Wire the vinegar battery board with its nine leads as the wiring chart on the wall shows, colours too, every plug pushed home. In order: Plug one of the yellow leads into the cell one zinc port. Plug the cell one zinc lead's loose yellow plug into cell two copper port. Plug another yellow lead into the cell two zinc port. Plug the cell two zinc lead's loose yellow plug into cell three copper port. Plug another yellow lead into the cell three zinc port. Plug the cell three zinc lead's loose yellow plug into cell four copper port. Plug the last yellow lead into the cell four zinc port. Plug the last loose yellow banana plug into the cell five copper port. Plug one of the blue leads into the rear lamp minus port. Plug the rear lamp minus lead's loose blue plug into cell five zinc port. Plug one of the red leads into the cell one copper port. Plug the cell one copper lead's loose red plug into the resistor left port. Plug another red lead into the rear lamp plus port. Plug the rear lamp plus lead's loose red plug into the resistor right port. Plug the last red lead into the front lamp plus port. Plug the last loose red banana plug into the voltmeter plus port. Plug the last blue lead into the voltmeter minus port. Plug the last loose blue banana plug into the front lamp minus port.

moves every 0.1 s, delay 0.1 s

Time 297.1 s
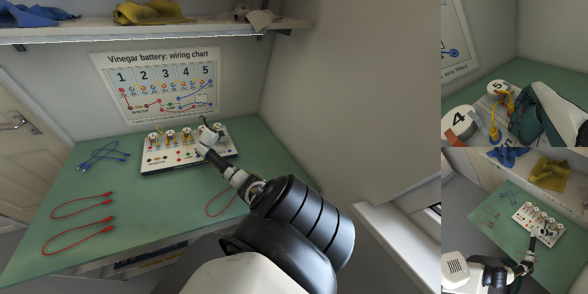C546 R497649418474581552586494551001t516535606i519556608m507545563r490543556l478542551e532622313 E450545

R497499502t500499500i500500501
R498498502t500497500i500502500
R498497502t500495500i499505500
R497489501t501493500i499509499m500499503r500498502l500499502
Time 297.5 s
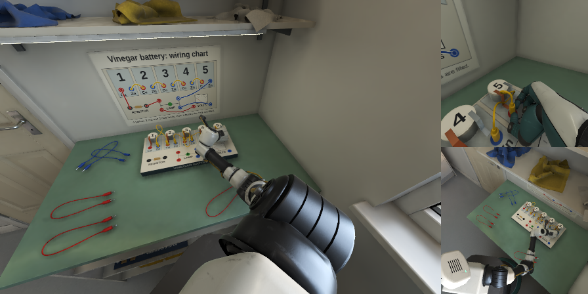C546 R497649418474582552586494551003t516533606i518557608m507545563r490543556l478542551e531622313 E450545

R497481500m500499506r500497504l500499503
R498479499t501499500i500504500m500500506r500498507l501498505
R500483499m500500506l500499503
R500489500m500499505r500499503
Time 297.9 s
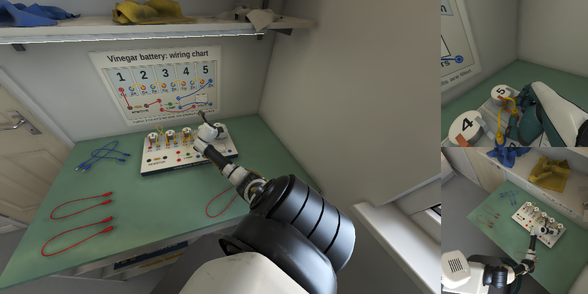C546 R496643418475582552586494551012t517528606i518565608m507545569r490540562l478540555e531621314 E450545

Ri500499500m500499504r500500502l500500502
Rr500500502
Rr500500502
Rt500505500i500495500r500500502l501499502
hold
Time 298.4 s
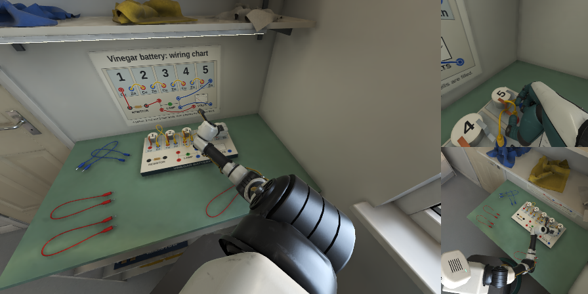C546 R496642418475582552586494551010t517529606i518564608m507543574r490540565l478540558e531621315 E450545

Ri500495500
Ri500495500
Rt500501500i500495500
Rt500502500i500495500
